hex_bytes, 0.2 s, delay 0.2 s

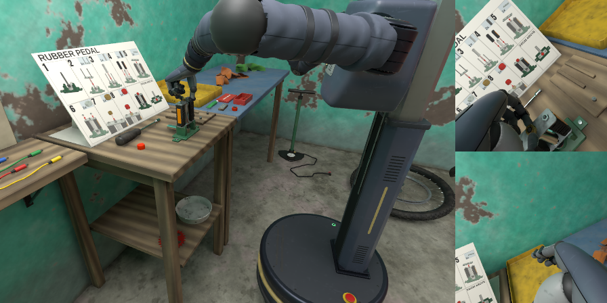R -6 101 1181, -74 57 -36, -48 -7 88, 96, tips 15 -12 123, 21 106 124, 4 106 125, -13 107 122, -28 104 102. L -136 275 839, 0 100 -1, 82 -1 -57, 3, tips 19 -33 106, 18 -59 108, 6 -44 64, -10 -42 57, -22 -41 52. Base. Camera 1190, 1 48 88, 100 -3 0

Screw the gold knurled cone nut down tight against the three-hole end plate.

8008008008008008000008008008008008008008008008008008008008008008008047F27FF8007F5B88FFF800800800800800800800800800800800800800800800800800800
